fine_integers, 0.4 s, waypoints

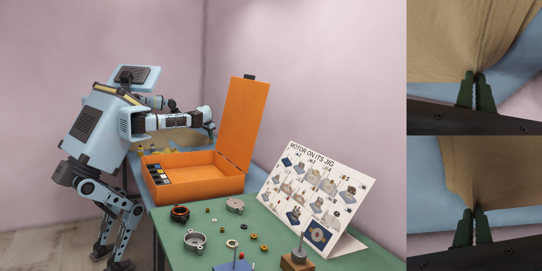R 715 -208 47, 31 -8 -95, 23 97 -1, 6. L 765 197 44, 40 -14 -91, 34 94 0, 7. Base. Camera -747 -1584 642, 68 68 -28, 72 -70 5
71549,-20803,4717,3189,27983,-695,613,76487,19701,4410,4628,26738,-991,657,0,0,0

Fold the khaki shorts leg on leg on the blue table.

69314,-19933,8375,3453,27466,-874,713,76070,20067,6468,4494,26709,-918,673,-5,5,-1
